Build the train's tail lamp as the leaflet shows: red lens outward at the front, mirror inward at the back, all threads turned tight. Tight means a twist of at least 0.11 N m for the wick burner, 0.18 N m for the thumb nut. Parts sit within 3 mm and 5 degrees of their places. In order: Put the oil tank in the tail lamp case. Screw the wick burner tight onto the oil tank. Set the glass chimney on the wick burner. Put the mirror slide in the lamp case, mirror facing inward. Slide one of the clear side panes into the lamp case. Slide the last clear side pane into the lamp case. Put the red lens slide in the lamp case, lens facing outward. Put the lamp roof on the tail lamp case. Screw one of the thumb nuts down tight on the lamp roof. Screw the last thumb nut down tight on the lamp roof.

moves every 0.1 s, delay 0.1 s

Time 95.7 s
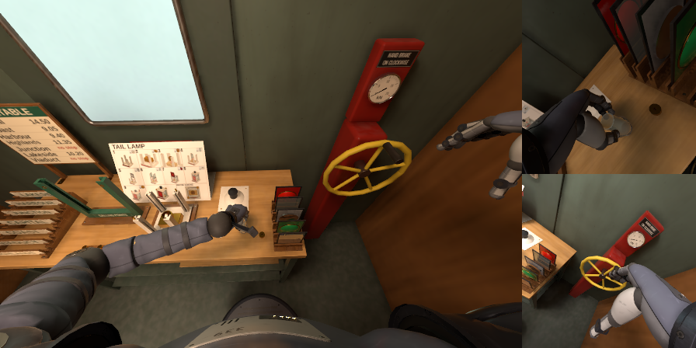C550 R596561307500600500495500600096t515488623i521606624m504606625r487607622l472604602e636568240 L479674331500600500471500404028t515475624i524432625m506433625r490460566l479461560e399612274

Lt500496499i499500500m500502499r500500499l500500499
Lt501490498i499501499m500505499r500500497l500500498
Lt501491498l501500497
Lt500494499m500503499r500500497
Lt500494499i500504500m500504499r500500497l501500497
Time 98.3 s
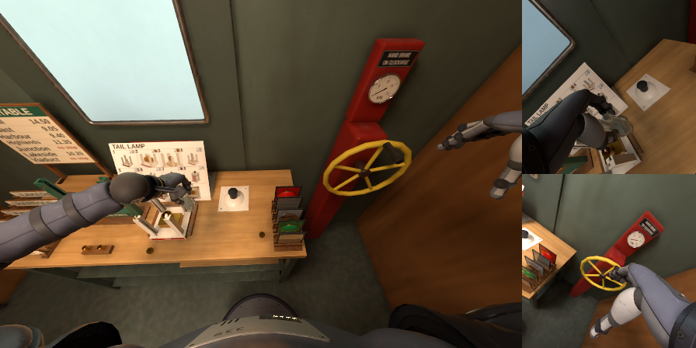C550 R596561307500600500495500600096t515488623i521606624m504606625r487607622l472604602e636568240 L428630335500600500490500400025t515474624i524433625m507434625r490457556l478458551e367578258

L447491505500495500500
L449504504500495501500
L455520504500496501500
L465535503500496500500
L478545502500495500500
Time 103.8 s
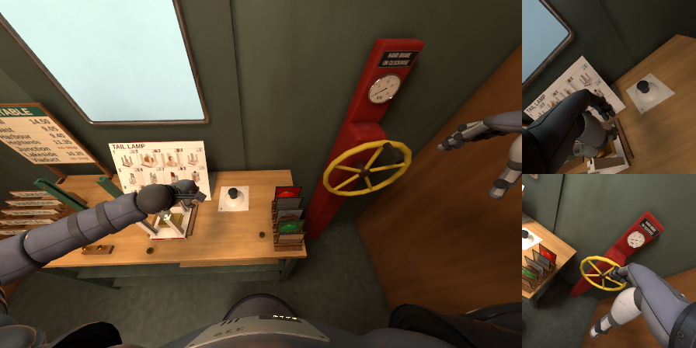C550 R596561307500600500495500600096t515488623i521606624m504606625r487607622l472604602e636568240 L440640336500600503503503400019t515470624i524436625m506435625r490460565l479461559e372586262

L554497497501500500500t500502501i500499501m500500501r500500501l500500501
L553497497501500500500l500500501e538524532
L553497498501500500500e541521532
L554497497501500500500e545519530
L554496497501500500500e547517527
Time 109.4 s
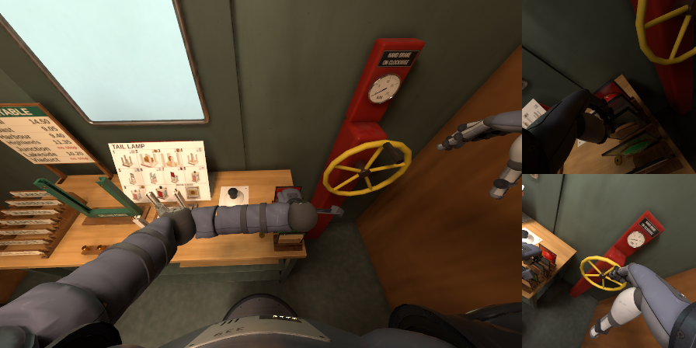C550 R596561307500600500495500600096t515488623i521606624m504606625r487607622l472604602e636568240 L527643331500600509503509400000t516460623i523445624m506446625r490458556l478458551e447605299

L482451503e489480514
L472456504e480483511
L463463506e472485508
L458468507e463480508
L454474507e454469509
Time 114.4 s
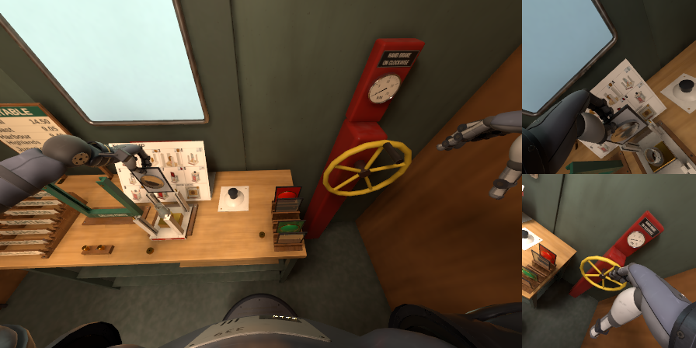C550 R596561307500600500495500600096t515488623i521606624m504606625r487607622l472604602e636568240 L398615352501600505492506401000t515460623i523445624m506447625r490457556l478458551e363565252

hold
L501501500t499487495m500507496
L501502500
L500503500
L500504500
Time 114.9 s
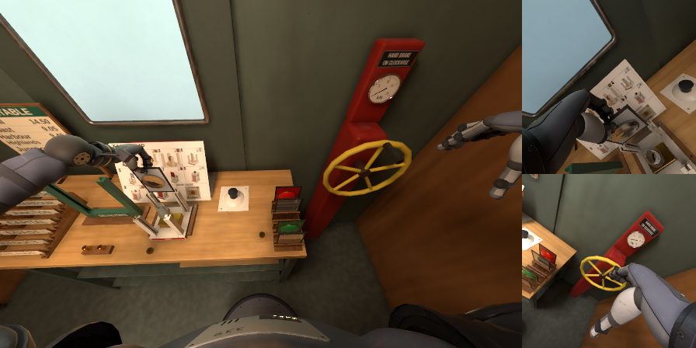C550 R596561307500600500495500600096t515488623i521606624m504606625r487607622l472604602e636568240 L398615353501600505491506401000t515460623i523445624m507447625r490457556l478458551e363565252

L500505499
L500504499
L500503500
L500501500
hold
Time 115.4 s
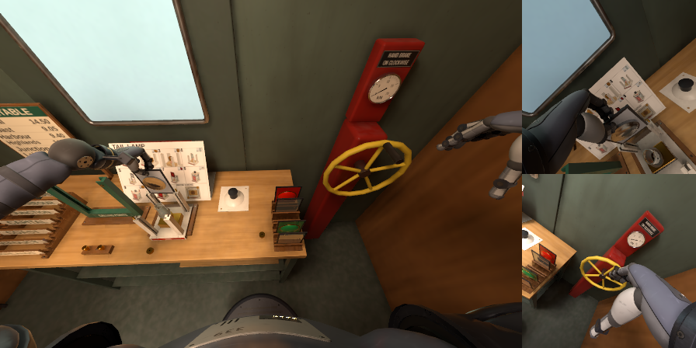C550 R596561307500600500495500600096t515488623i521606624m504606625r487607622l472604602e636568240 L398618353501600505491506401000t515460623i523445624m507447625r490457556l478458551e363566252

hold
L499509499
L499520499501500499500
L499529500500500499500e501504502
L500533500
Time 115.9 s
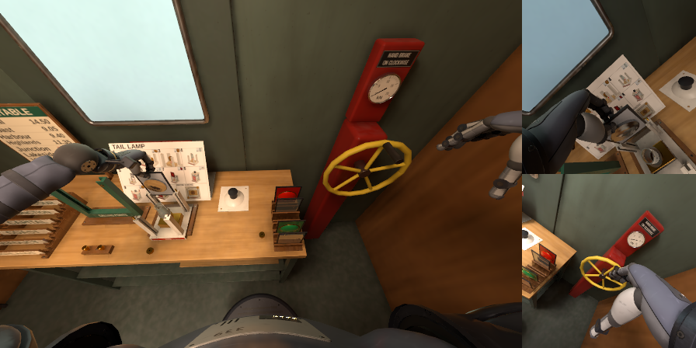C550 R596561307500600500495500600096t515488623i521606624m504606625r487607622l472604602e636568240 L398622353502600506491506401000t515460623i523445624m507447625r490457556l478458551e363567252

L500537501499500500500
L500540500498500500500
L500540500498500500500
L500538500498500500500
L500532499
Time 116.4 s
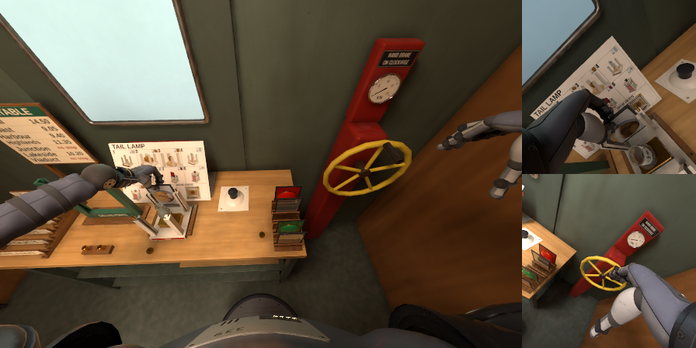C550 R596561307500600500495500600096t515488623i521606624m504606625r487607622l472604602e636568240 L397642353502600503491503400000t515460623i523445624m507447625r490457556l478458551e365573255

L500523500499500501500
L500512500
hold
L500500499500500500500
hold
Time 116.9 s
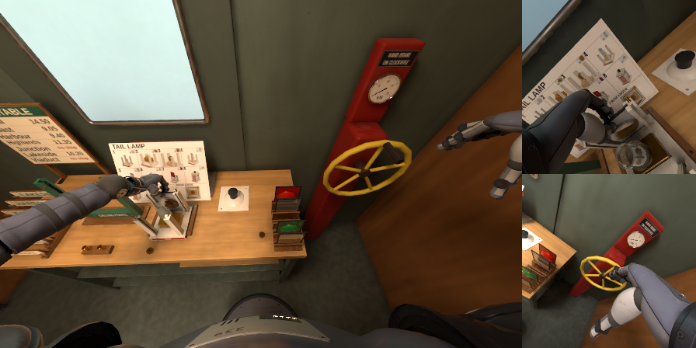C550 R596561307500600500495500600096t515488623i521606624m504606625r487607622l472604602e636568240 L397653353502600501491502400000t515460623i523445624m507447624r490457556l478458551e367578258

Lt500490497i499505499m499505498
Lt500497499i500502499m500502499
Lt500501500i500499500m500499500
Lt500502500i500498500m500498500
Lt500503500i500496500m500497500
Lt500504500i500495500m500496500
Lt500506500i500495500m500492500r500501502l500501504
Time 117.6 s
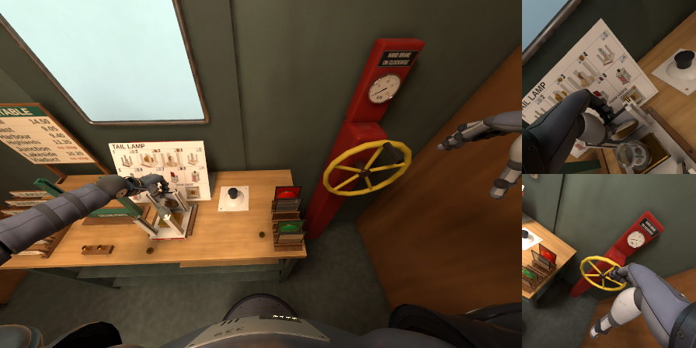C550 R596561307500600500495500600096t515488623i521606624m504606625r487607622l472604602e636568240 L397653353502600501491501400005t516463623i523442624m507444625r490457556l478458551e367578258

Lt500505501i500497501r500502506l500501503
Li500498501r500501504l501502506
Lt500502501l500501503
Lr500502503l500500503
Lm499500500r500502504l500500502
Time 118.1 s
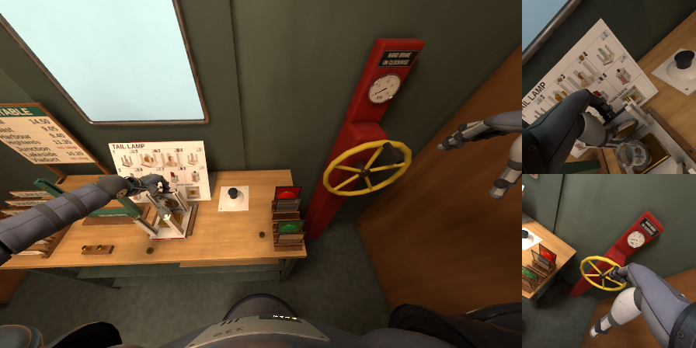C550 R596561307500600500495500600096t515488623i521606624m504606625r487607622l472604602e636568240 L397653353502600501491501400017t515469624i523437625m507437625r490459561l478460556e367578258

L500497500t500501500i501499500m499499500
L500484500
L503471499r500499501l501500501
L516465495t500501500i500499500r500499501
L531468490501499500500r500499501
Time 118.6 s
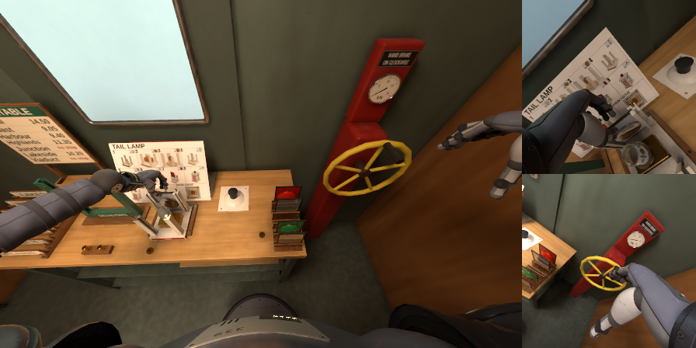C550 R596561307500600500495500600096t515488623i521606624m504606625r487607622l472604602e636568240 L399645352502600501491502400019t515470624i524436625m506436625r490460565l478460558e366575256

L543477486l500501501
L549487484500499500500e503503507
L551494484500498500500
L551498485
L551500484501499500500
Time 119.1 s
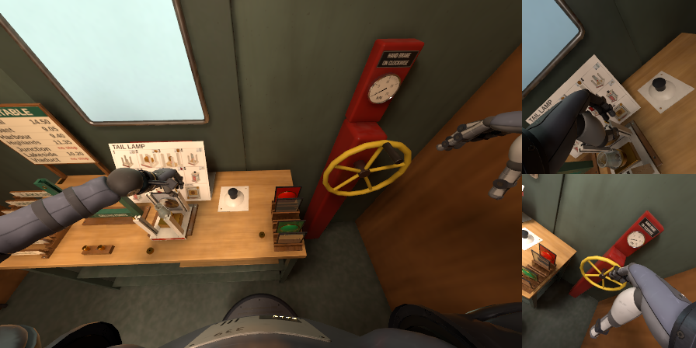C550 R596561307500600500495500600096t515488623i521606624m504606625r487607622l472604602e636568240 L423636345501600503494503400020t515471624i524436625m506436625r490460566l478461560e366575258

L551501484501499500500
L551501484
L551501484500499500500e522523525
L551501483501499500500e526524526
L551500484501499500500e531526526
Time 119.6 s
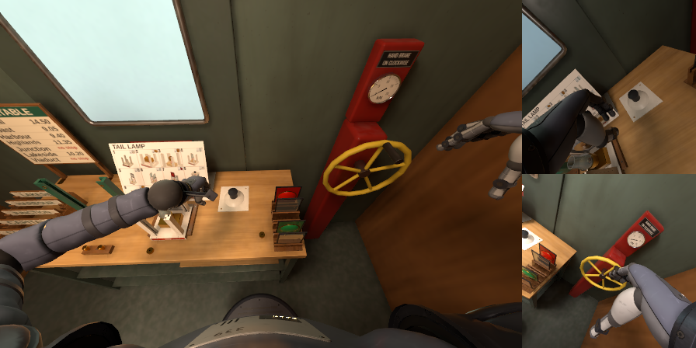C550 R596561307500600500495500600096t515488623i521606624m504606625r487607622l472604602e636568240 L450636336501600504496504400020t515471624i524436625m506436625r490460566l478461560e376587269

L551501484500499500500e536527526
L551501484500498500500e540525527
L551501483
L551500483501499500500
L551501484501499500500
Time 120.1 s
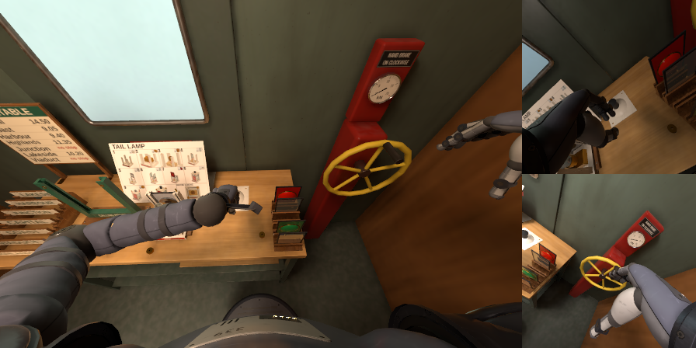C550 R596561307500600500495500600096t515488623i521606624m504606625r487607622l472604602e636568240 L478636327501600506499506400020t515471624i524436625m506436625r490460566l478461560e395601283

L550501484501499500500e552518517
L550501483501499500500e553514515
L550501484e554512511
L551503484500499500500e555510506
L550506484501498500500e554509502
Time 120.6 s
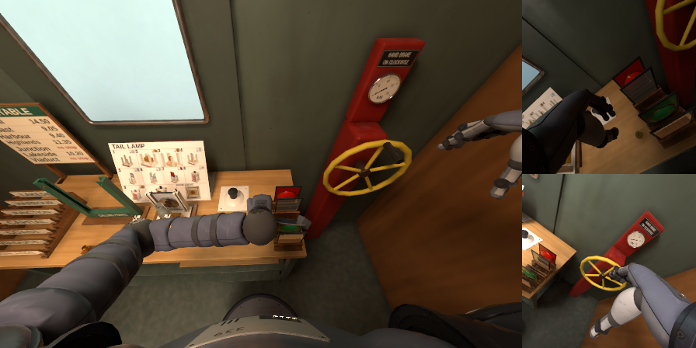C550 R596560307500600500495500600096t515488623i521606624m504606625r487607622l472604602e636567240 L505637319501600507501507400020t515471624i524436625m506436625r490460566l478461560e423610291

L548512484e550508497
L544518485501499500500e544508493
L532522489e529507491
L518523494e515506492
L507516498
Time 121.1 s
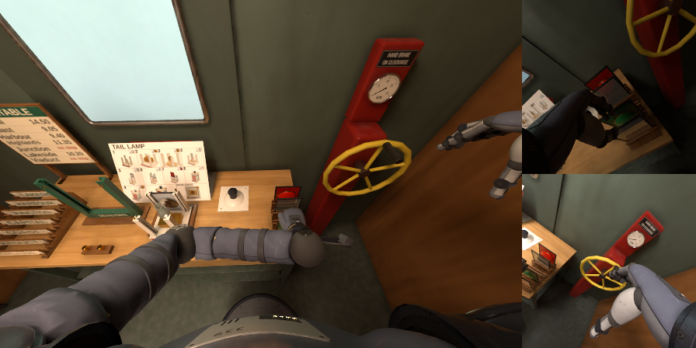C550 R596561307500600500495500600096t515488623i521606624m504606625r487607622l472604602e636568240 L527646312500600509503509400020t515471624i524436625m506436625r490460566l478461560e447615289

hold
hold
hold
L499509500
L498518501500499500500t500496500i500504500m500503500
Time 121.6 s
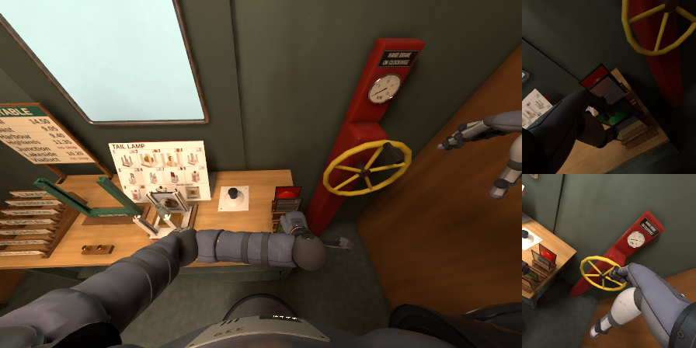C550 R596561307500600500495500600096t515488623i521606624m504606625r487607622l472604602e636568240 L528649311500600509503509400020t515471624i524436625m506436625r490460566l478461560e449616288

L498520501t500496499i500501500m500501500
L499516500t500490498i499504499m500503499r500500498l501499498
L499509499t500498500i500501500m501500500r500500501l501500500
Lt500494498i499504499m500503499r500500499l500500499
L500500500t500503501i500501501m500501501r500500501l500500501
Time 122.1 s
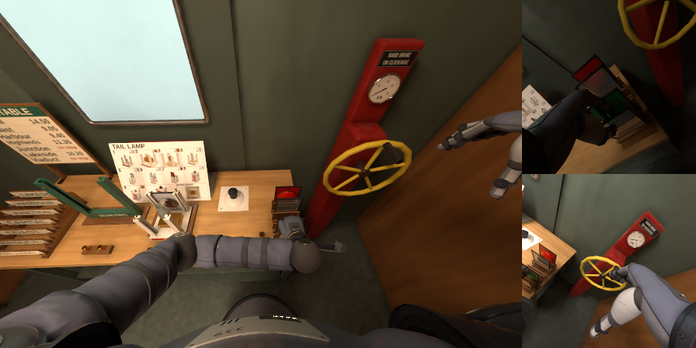C550 R596561307500600500495500600096t515488623i521606624m504606625r487607622l472604602e636568240 L527657312500600509504509400010t515464624i524439625m506438624r490460565l479461559e448618286

Lt500498500i500501500m500501500
Lt500502502i501501501m500501501
Lt500498501i500505500m500504500
Lt500497500
Lt500495500i500506500m500505500
Lt500495500i500505500m500504500
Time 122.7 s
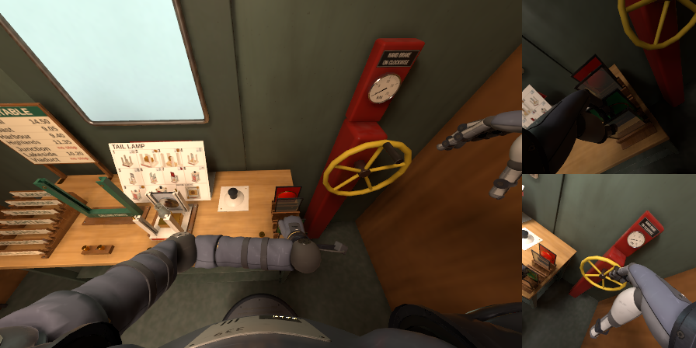C550 R596561307500600500495500600096t515488623i521606624m504606625r487607622l472604602e636568240 L527657312500600509504509400005t515463625i524444626m506442625r490460566l479461559e447618285

Lt500501500i500501500m500504500
Lm500505500
Lt500491497i499505498m500502499
Lt501482494i498509497m500504497r500500497l500500497
Lt502476491i498511496m499506496l501500497
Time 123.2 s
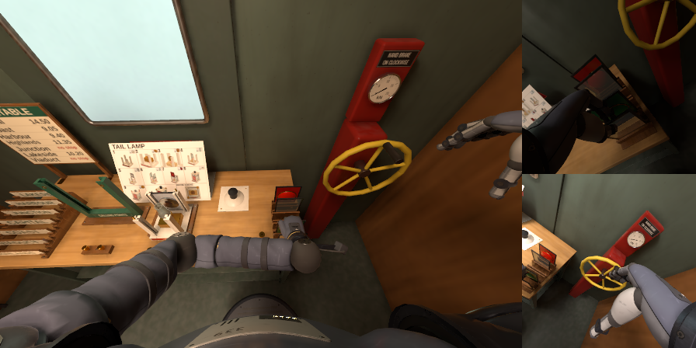C550 R596561307500600500495500600096t515488623i521606624m504606625r487607622l472604602e636568240 L527657312500600509504509400001t515463625i524446626m506447626r490460566l479461559e447618286

Lt502479492m499507496r500500497
Lm499508496r500500497l501499498
Ll501499498
Lr500500497l500500498
Lr500500497l500500498
hold
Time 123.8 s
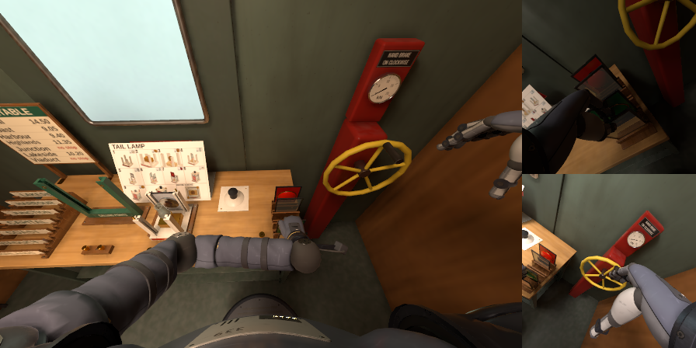C550 R596561307500600500495500600096t515488623i521606624m504606625r487607622l472604602e636568240 L527657312500600509504509400000t515460624i525447626m506446625r490460560l479460555e448618285

L500498500i496512495r500499497l500499498
L500484500
L499468500500502500500e501490511
L491457501500507500500r500499499l500499498e490485518
L480454504500512501500
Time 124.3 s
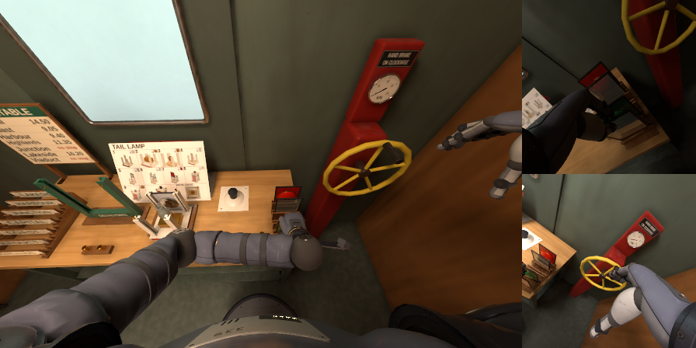C550 R596561307500600500495500600096t515488623i521606624m504606625r487607622l472604602e636568240 L527648312500600509501509400000t515460624i523447626m506446625r490459557l478459552e448617287

L466458507500515501500
L457465508500516500500t503481493r499499499
L451473509500516500500e436479507
L448479510500516500500e431476499
L447483510500516500500e427474490
